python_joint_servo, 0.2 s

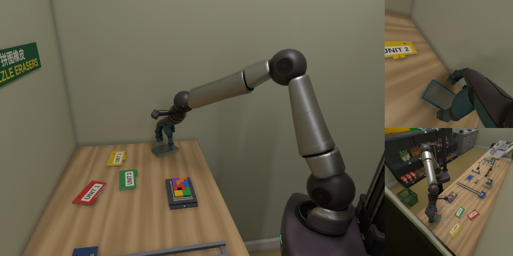R joints 28 33 22 86 -43 35 50, 647 -156 45, 0 0 -100, 84 -54 0, 74, tips 15 3 125, 24 91 126, 6 91 125, -10 40 66, -21 40 59. Torso joints 545. Base. Camera 226 640 512, 32 -85 -41, -93 -37 4
arm.servo_j([0.482, 0.571, 0.376, 1.492, -0.759, 0.607, 0.873])
arm.gripper.move(0.074)
arm.move_thumb(0.015, 0.003, 0.125)
arm.move_index(0.024, 0.091, 0.126)
arm.move_middle(0.006, 0.091, 0.125)
arm.move_ring(-0.010, 0.040, 0.066)
arm.move_little(-0.021, 0.040, 0.059)
torso.move(0.545)
base.move(0.000, 0.000, 0.000)

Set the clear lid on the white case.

arm.servo_j([0.464, 0.583, 0.351, 1.515, -0.782, 0.573, 0.907])
arm.gripper.move(0.073)
arm.move_index(0.023, 0.091, 0.126)
arm.move_middle(0.006, 0.092, 0.125)
arm.move_little(-0.021, 0.040, 0.060)
